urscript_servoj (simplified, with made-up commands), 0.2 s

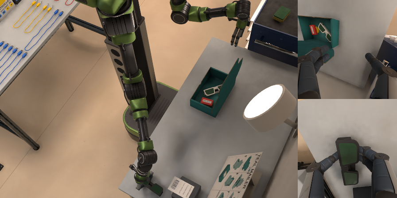R joints 51 14 56 -38 -45 -115, 349 -632 17, 0 0 -100, 8 100 0, 31, tips 0 -23 144, 12 25 146, -12 25 146. L joints 14 0 111 -20 -105 -110, 443 300 231, 0 -34 -94, 0 94 -34, 90, tips 0 54 146, 12 -53 146, -12 -53 147. Torso joints 807. Base. Camera 821 -954 1832, -34 37 -86, 85 51 -12
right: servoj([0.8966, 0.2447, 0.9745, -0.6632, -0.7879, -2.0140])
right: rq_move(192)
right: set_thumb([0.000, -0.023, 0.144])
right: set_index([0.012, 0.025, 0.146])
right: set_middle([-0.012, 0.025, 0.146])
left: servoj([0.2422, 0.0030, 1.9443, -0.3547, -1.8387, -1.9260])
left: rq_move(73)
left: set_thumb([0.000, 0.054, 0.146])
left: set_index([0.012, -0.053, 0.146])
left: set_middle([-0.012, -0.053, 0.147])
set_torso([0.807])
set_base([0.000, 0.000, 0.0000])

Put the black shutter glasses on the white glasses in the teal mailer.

right: servoj([0.8954, 0.2097, 1.0934, -0.6169, -0.8550, -2.0801])
right: rq_move(222)
right: set_thumb([0.000, -0.007, 0.139])
right: set_index([0.012, 0.010, 0.142])
right: set_middle([-0.012, 0.011, 0.142])
left: rq_move(72)
left: set_thumb([0.000, 0.055, 0.146])
left: set_middle([-0.012, -0.054, 0.147])
set_base([0.000, 0.000, -0.0003])
